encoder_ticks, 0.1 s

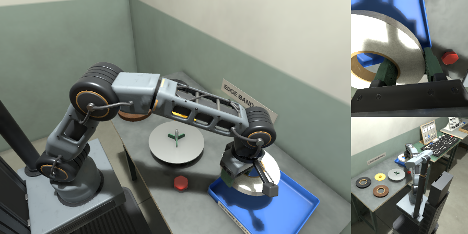R joints 40 28 78 0 74 -127, 450 -327 934, -2 1 -100, -100 5 2, 50. Torso joints 359. Base. Camera 136 -482 1421, 42 62 -67, 84 -55 2
2501,2367,2940,2045,2895,605,50,359,0,0,2048

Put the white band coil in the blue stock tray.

2531,2473,2802,2046,2920,574,40,360,0,0,2048
